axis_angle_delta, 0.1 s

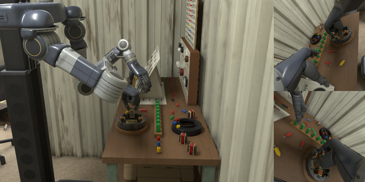R 383 6 82, 3 -2 -100, 100 -1 3, 6, tips 15 33 124, 16 64 125, 7 45 62, -10 43 56, -22 42 51. L 398 186 120, 0 0 -100, -71 71 -1, 96, tips 15 12 123, 21 -106 124, 4 -106 125, -13 -107 122, -28 -104 102. Base. Camera 489 -1177 583, -6 94 -33, 100 6 -1

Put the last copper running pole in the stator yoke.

right position: 0.1 0.0 -0.2; gripper: 0.0; thumb: 0.1 1.3 -0.5; index: 0.2 -1.3 -0.4; middle: 0.0 0.0 0.0; ring: 0.0 -0.1 0.0; little: 0.1 -0.1 0.1
left position: 0.0 0.0 0.0
base: 0.0 0.0 0.0
